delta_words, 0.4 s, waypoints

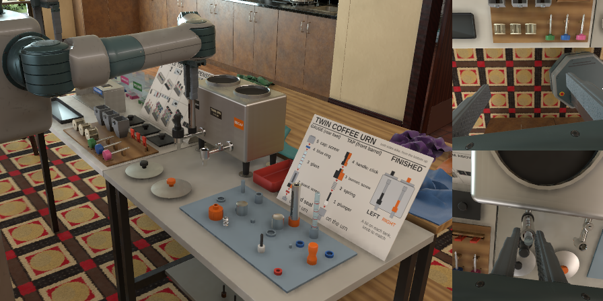R -123 535 1696, 0 100 0, 60 0 -80, 26. L -650 359 1811, 0 100 0, 71 0 -71, 128. Base. Camera 790, 0 41 91, 100 -1 0

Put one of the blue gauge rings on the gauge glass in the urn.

R right 1 up 29 near 4 tipaway 0 L right 0 tipaway 0
